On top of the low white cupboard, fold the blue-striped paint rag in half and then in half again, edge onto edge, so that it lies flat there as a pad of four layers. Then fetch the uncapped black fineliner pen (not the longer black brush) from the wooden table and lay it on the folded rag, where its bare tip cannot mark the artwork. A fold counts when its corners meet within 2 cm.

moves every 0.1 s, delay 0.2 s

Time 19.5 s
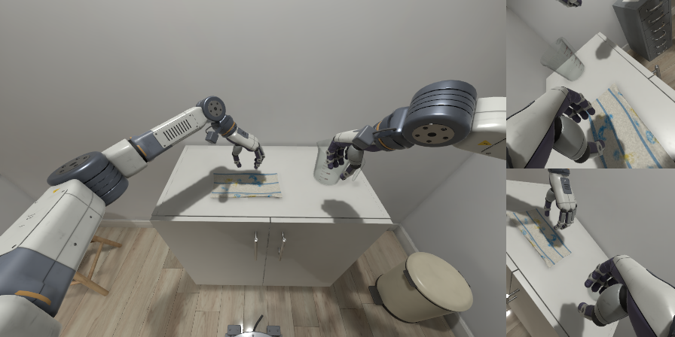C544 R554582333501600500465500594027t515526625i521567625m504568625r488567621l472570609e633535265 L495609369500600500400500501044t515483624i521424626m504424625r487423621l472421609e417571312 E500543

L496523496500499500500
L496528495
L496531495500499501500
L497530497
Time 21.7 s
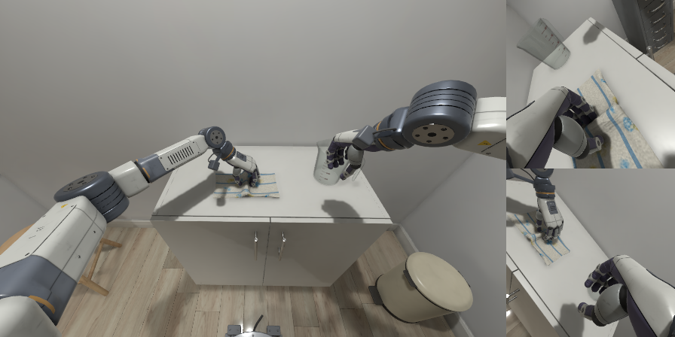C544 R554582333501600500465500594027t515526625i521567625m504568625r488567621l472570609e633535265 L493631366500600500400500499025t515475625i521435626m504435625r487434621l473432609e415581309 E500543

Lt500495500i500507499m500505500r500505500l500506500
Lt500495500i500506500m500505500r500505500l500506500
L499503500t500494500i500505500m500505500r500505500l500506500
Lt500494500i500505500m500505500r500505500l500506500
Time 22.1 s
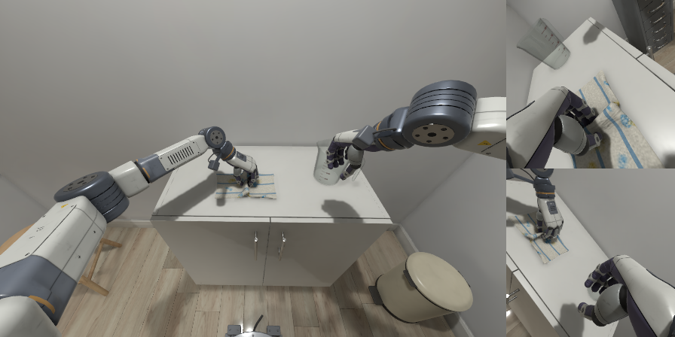C544 R554582333501600500465500594027t515526625i521567625m504568625r488567621l472570609e633535265 L493631366500600500400500499012t515470625i521443625m504441625r487441621l472439609e415581309 E500543

Lt500494500i500506499m500505500r500505500l500506500
Lt500493500i500506499m500505500r500505500l500506500
Lt500492499m500505500r500505500l501505500
Lt500495499i500503499r500505500
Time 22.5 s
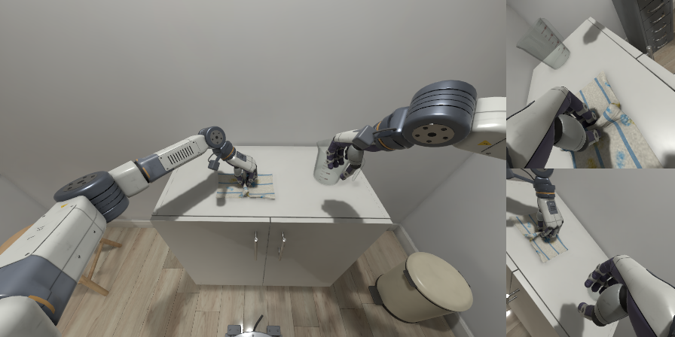C544 R554582333501600500465500594027t515526625i521567625m504568625r488567621l472570609e633535265 L493631366500600500400500499002t515465625i521448626m504447625r487447622l472446610e415581309 E500543

Lt501487496i499507497m500503498
Lt502481493i499510496m501504497
Lt502476491i498513495m501505497
hold
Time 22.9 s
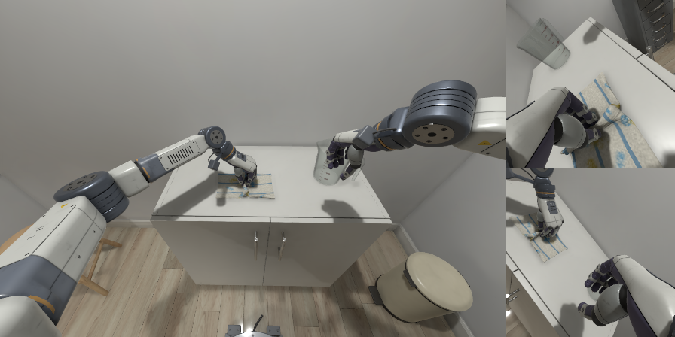C544 R554582333501600500465500594027t515526625i521567625m504568625r488567621l472570609e633535265 L493630366500600500400500499000t515465626i521449626m504449626r487453622l473451610e415581309 E500543

hold
Li500513495
hold
hold
L502493500
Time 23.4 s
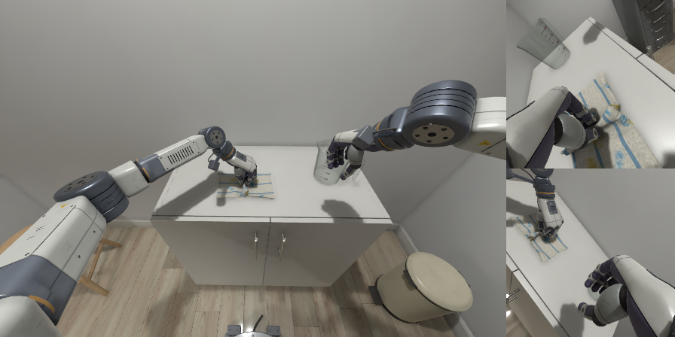C544 R554582333501600500465500594027t515526625i521567625m504568625r488567621l472570609e633535265 L493631366500600501400500499000t514463625i520449626m504449626r487453622l473451610e415581309 E500543

L505482500
L511469501499501500500m500506497
L517462500
L526462500
L532467500
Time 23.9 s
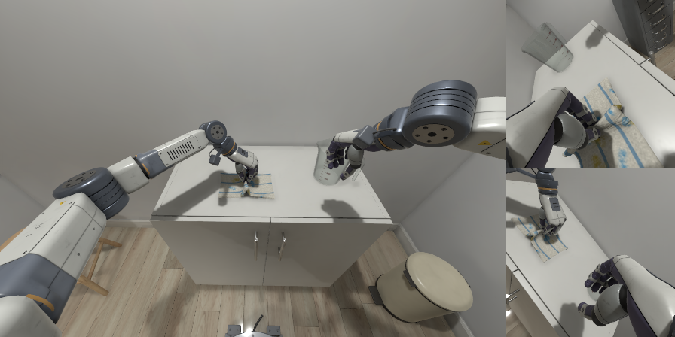C544 R555582333501600500465500594027t515526625i521567625m504568625r488567621l472570609e633535265 L495624366500600500400500499000t514463625i520449626m504449626r487453622l473451610e416578310 E500543

L535470500e526480511
L535472500
L530474500500500499500
L520478499500500498500
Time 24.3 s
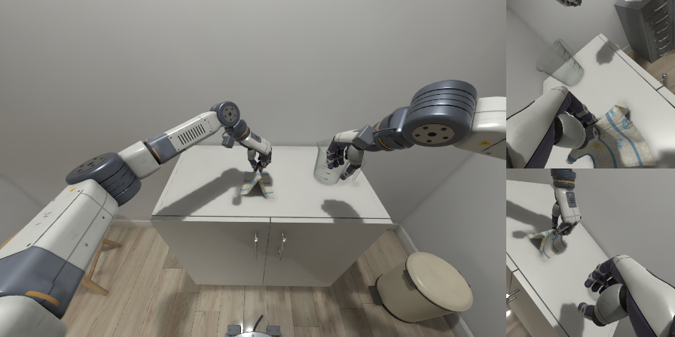C544 R554582333501600500465500594027t515526625i521567625m504568625r488567621l472570609e633535265 L507610366500600499400500500000t514463625i520449626m504449626r487453622l473451610e424571314 E500543

L495492500500500497500
L471508500500500496500
L456518500500499496500
L455519500500500496500e462515487
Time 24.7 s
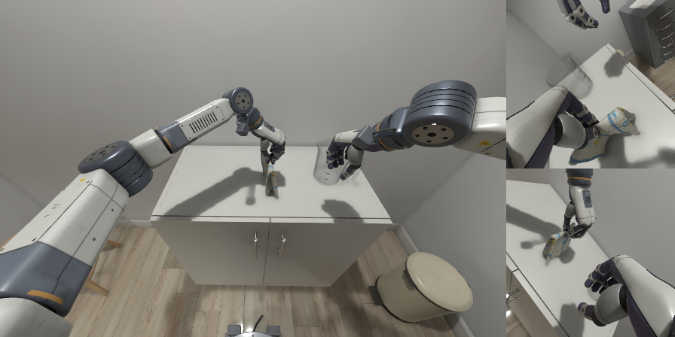C544 R554582333500600500465500594027t515526625i521567625m504568625r488567621l472570609e632535265 L514602366502600499400502500000t514463625i520449626m504449626r487453622l473451610e429567316 E500543

L462516500500500496500
L471513500500500497500
L479509500500500498500
L484507500
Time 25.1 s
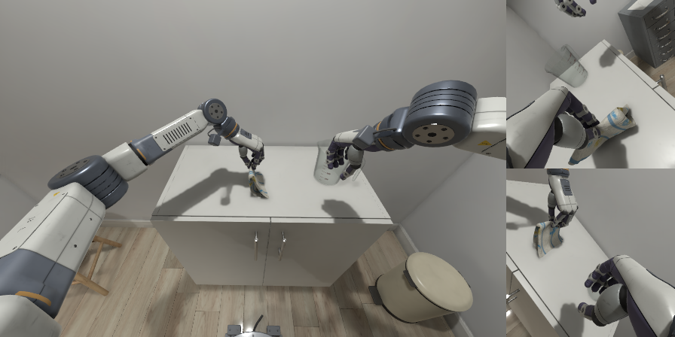C544 R555582333501600500465500594027t515526625i521567625m504568625r488567621l472570609e633535265 L498609366508600500400508500000t514463625i520449626m504449626r487453622l473451610e415573311 E500543

L492503500
L497502500
hold
hold
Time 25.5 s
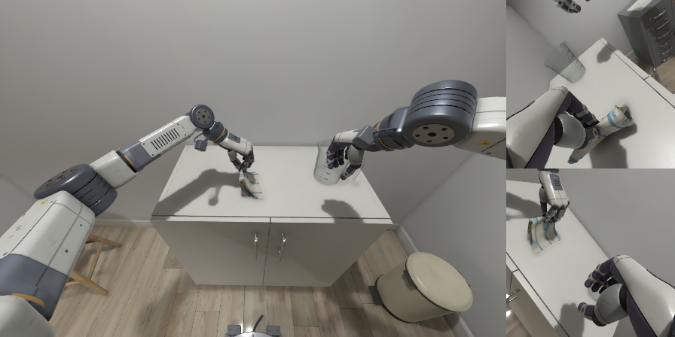C544 R555582333501600500465500594027t515526625i521567625m504568625r488567621l472570609e633535265 L491612366510600500400510500000t514463625i520449626m504449626r487453622l473451610e410576308 E500543

hold
L491504500500500497500
L482510500500500494500
L470517500500500491500
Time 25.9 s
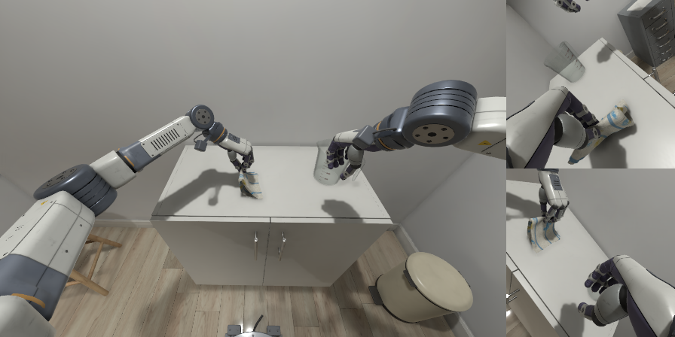C544 R554582333501600500465500594027t515526625i521567625m504568625r488567621l472570609e633535265 L490612366511599500401511500000t514463625i520449626m504449626r487453622l473451610e409577308 E500543

L464520500500500489500
L460522500500500488500e476519478
L462522500500500489500e480517480
L467521500500500490500e485514483
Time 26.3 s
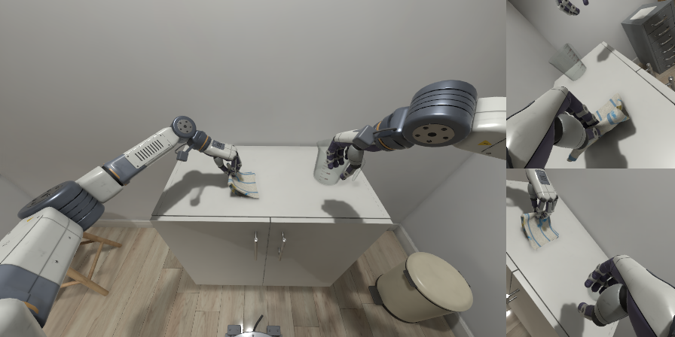C544 R555582333501600500465500594027t515526625i521567625m504568625r488567621l472570609e633535265 L479618366523597500403523500000t514463625i520449626m504449626r487453622l473451610e403583302 E500543

L474519499500500492500e491513487
L481514500500500495500
L487510500500500497500t503478492
L494505500t502485495i500506498m500501499r500495501l498495500
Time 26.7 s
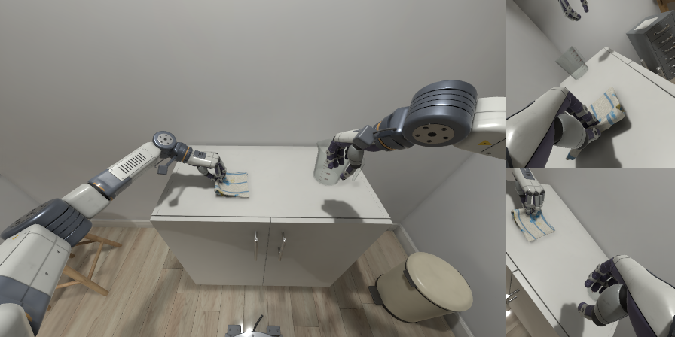C544 R555582333501600500465500594027t515526625i521567625m504568625r488567621l472570609e633536265 L467627366535594500406535500000t514463625i520449626m504449626r487453622l473451610e396589295 E500543

Lt501499498i501491501m500491500r499486501l498489501
Lt501509499i500485500m500486500r500482500l499482501
Lt501512499i500483499m500485499r501488499l501484500
Lt500511500i500485499m500491500r501491499
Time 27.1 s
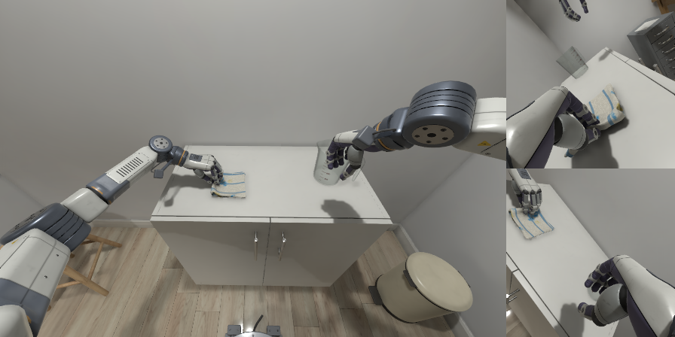C544 R554582333501600500465500594027t515526625i521567625m504568625r488567621l472570609e633536265 L465629366537593500407537500002t515463624i521447627m504444625r487445622l471444610e396591294 E500543

Lt500505500i500494499
Lt500501500l500498499
hold
Li500501500
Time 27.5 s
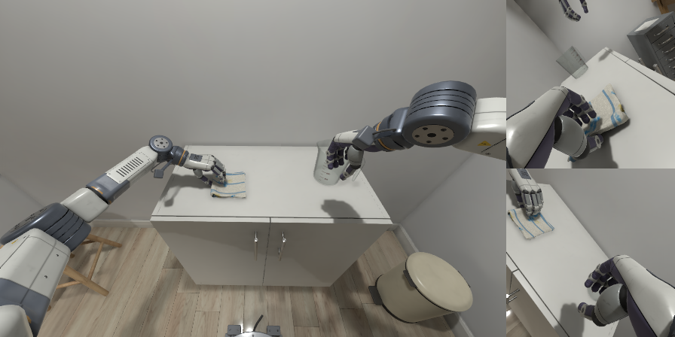C544 R554582333501600500465500594027t515526625i521567625m504568625r488567621l472570609e633536265 L465628366537593500407537500027t515474624i521432625m504432625r488433621l472431610e396590294 E500543

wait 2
Rt500499500i500502501m500499500
Rt499491501i499511502m500492496r500495498l501499500
Rt499478502i497525502m501479478r501482485l504487495
Rt500468499i495532498m502478461r502472464l507473480
Rt500471497i495526496m501487458r502479454l506472462
Rt501482496i498514496m500496474r501492462l505485457
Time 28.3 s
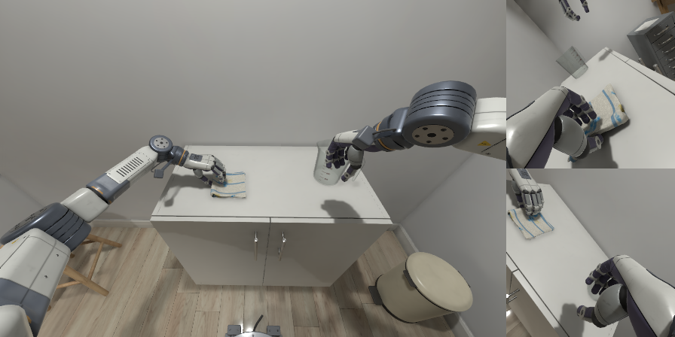C544 R554582333501600500465500594037t514517626i520580628m505557618r488560617l473566608e633536265 L465628366537593500407537500027t515474624i521432625m504432625r488432621l472430609e396590294 E500543

Ri498506498m501499491l501496474
Rm501500496r500501495l500500488
Rr500500498l500501497
Rl500500497
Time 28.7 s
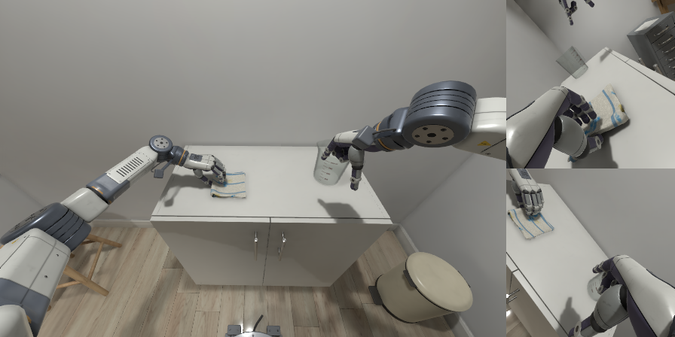C544 R554582333501600500465500594071t515489623i516605624m505543577r490540568l479539563e633536265 L465628366537593500407537500027t515474624i521432625m504432625r488432621l472430609e396590294 E500543

Rt499515501i500489502m500500499r500500499 L496495500500500502500
Rt499518498l500500499 L489485500500499506500
Rt500516495i500487500 L484473498499496510500
Rt500512488i500489493 L485465493498491512500
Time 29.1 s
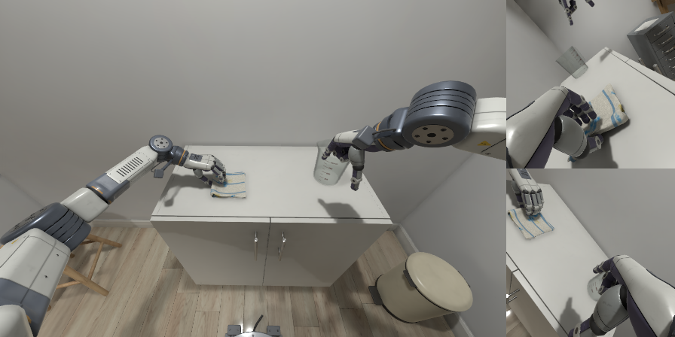C544 R554582333501600500465500594067t515491623i515603625m507544575r490540566l479539560e633536265 L464628366536593500407536500027t515474624i521432625m504432625r488432621l472430609e395590294 E500543

Rt501511485i500489488 L488461489498487512500
Rt501512488i501489483 L492462488498485511500
Rt502513493i502490488 L495463487497484510500e481473491
Rt501510498i501490494 L497465488497483509500e484473492
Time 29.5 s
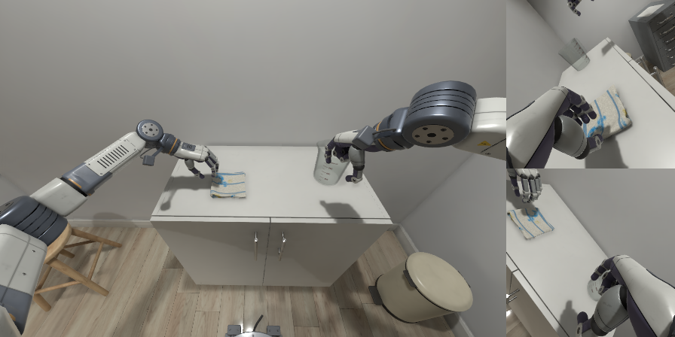C544 R554582333501600500465500594034t516514610i515582616m506544574r490540566l478539560e633536265 L457613363519598502403519486027t515474624i521433625m504432625r488432621l472430609e385578290 E500543

Rt501509500i501490499 L496467487498482508500e485474491
Rt500499500i500499499 L495470485498482507500
Rt500499499i501498499m500500498r500501499l501500499 L493474483498482505500
Rt500502500i500495500m499500500r500501500l501500500 L492477481498481504500
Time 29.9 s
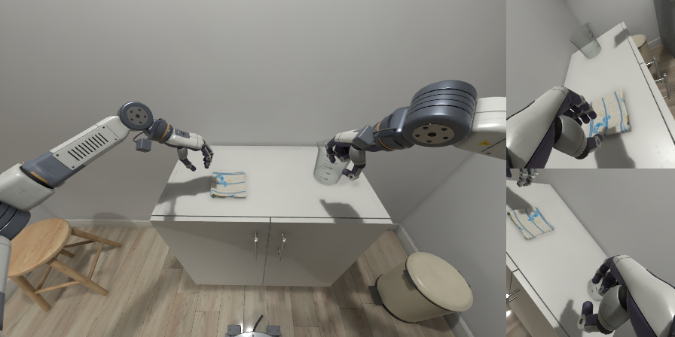C544 R554582333501600500465500594015t517527607i517570608m506544574r490540566l478539560e633535265 L455599357506600502408507462027t515474624i521433625m504432625r488432621l472430609e379568286 E500543

Rt500502500i500496501 L491482480499480503500
Rt500503501i500496501m500500501r500500501 L492485479499480501500
Rt500500499i500498499 L491487478499480500500
Rt501504499i501495498m500500498r500500498l500500498 L490488478499480500500
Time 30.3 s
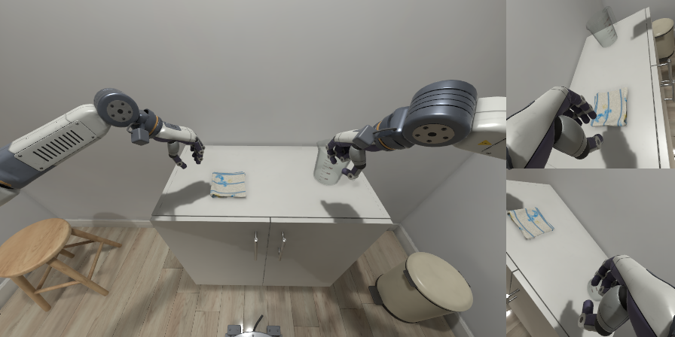C544 R554582333501600500465500594014t517527606i517567608m506544574r490541566l479539559e633535265 L452591351501600501419501441027t515474624i521433625m504432625r488432621l472430609e375563282 E500543

Rt500499500i500498500m500500501r500500499l499500500 L490488478500480500500
Rt500503499i500496499m500500499r500500499l500500499 L491489478500481500500
Rt500499500i500500501m500500501r500500501l500500501 L491489479499482500500
Rt501504499i501496499m500500498r500500499l501500499 L492491482499485500500
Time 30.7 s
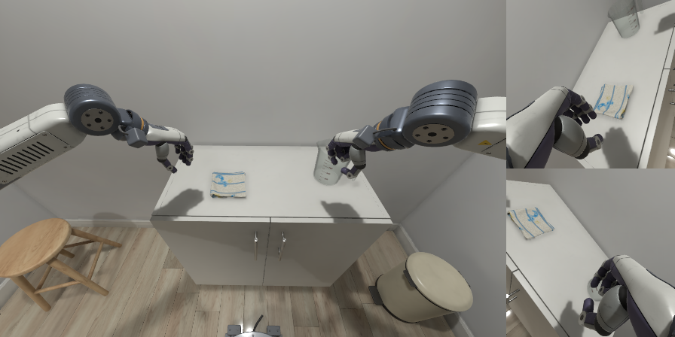C544 R554582333501600500465500594010t517529606i518564607m506544573r490540565l479539559e633535265 L448586342501600501438501421027t515474624i521433625m504432625r488432621l472430609e370560274 E500543

Rt500500501i499502501m500500501r500500501l500500501 L494493486499488500500
L496495491500491500500
Rl500500501 L498497495500495500500
Ri500501500 L499499497
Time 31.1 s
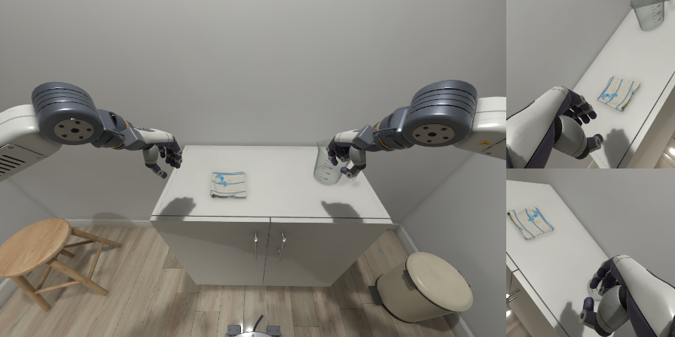C544 R554582333501600500465500594007t518531605i518562607m506543573r490540565l479539559e633535265 L445582334501600501457501410027t515474624i521433625m504432625r488432621l472430609e367558269 E500543

Rt500499500
hold
hold
B499500499
